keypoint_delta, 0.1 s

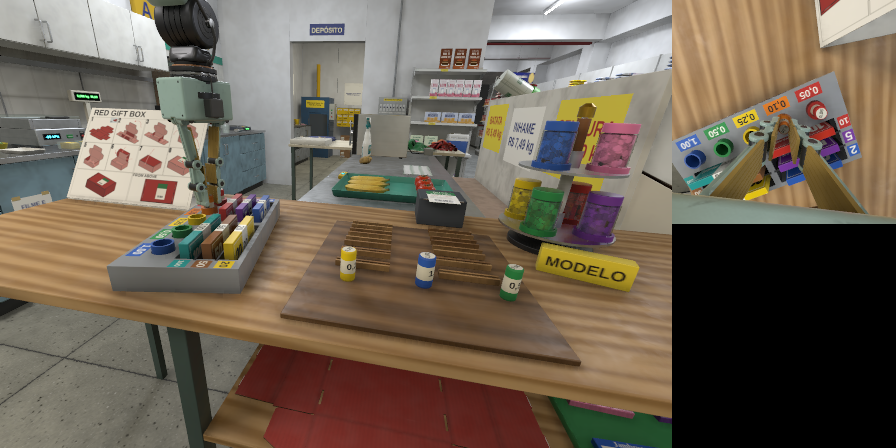R -290 186 680, 1 100 0, 50 0 87, 19. Camera 275, 1 34 94, 100 -4 0

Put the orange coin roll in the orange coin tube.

R500505499509500517490500483
